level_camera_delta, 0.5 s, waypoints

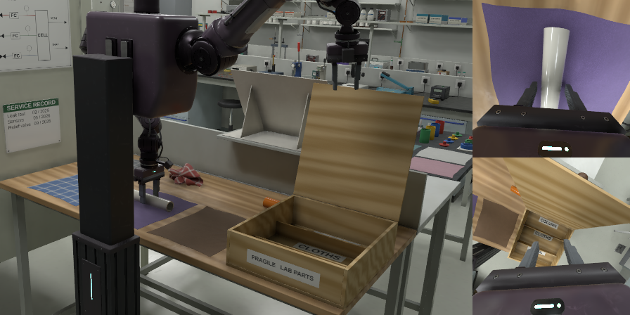R 326 189 1465, 10 99 14, 99 -9 -10, 50. L -290 665 1732, 0 100 0, -58 0 -82, 56. Base. Camera 1544, 1 28 96, 100 -4 0

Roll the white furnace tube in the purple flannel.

R500500500 L509453501500500500500 B500500500
